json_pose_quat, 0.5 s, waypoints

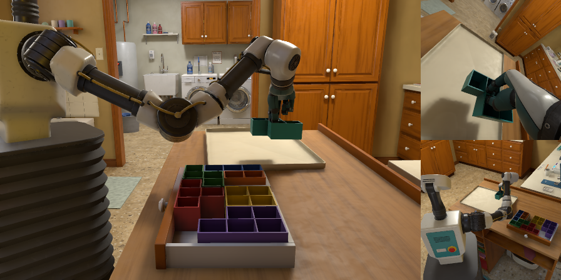R 574 -419 110, 0 -1 -100, 76 65 0, 0, tips 15 40 124, 25 49 125, 9 53 125, -9 40 62, -20 38 55. Base. Camera -186 -1060 314, 60 76 -25, 78 -63 -1
{"arm": {"position": [0.574, -0.419, 0.110], "rotation": [0.001, 0.415, 0.910, -0.003], "gripper": 0.000, "thumb": [0.015, 0.040, 0.124], "index": [0.025, 0.049, 0.125], "middle": [0.009, 0.053, 0.125], "ring": [-0.009, 0.040, 0.062], "little": [-0.020, 0.038, 0.055]}, "base": [0.000, 0.000, 0.000]}

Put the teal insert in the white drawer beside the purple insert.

{"arm": {"position": [0.564, -0.412, 0.119], "rotation": [0.000, 0.662, 0.750, -0.004], "thumb": [0.019, 0.072, 0.109], "index": [0.019, 0.035, 0.118], "middle": [0.005, 0.039, 0.116], "ring": [-0.010, 0.041, 0.062], "little": [-0.020, 0.039, 0.055]}}
